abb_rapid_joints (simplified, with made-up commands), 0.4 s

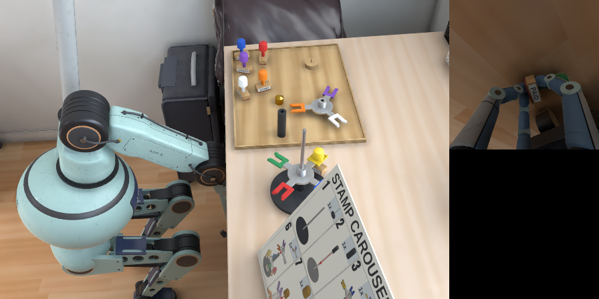R joints 2 109 53 7 2 -22, 359 -17 28, 4 0 -100, 97 23 4, 14, tips 0 -1 145, 25 15 146, -13 7 142. Torso joints 10. Base. Camera 252 -887 1644, 6 67 -74, 98 -17 -7
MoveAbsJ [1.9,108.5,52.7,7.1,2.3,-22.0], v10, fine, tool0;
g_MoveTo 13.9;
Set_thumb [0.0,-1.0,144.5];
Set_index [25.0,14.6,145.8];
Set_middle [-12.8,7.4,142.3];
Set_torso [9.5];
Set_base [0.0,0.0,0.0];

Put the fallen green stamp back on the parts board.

MoveAbsJ [-7.8,106.3,57.3,-28.5,4.3,7.8], v400, fine, tool0;
g_MoveTo 0.0;
Set_thumb [0.0,5.3,141.5];
Set_index [11.5,6.1,140.3];
Set_middle [-10.1,6.0,141.1];
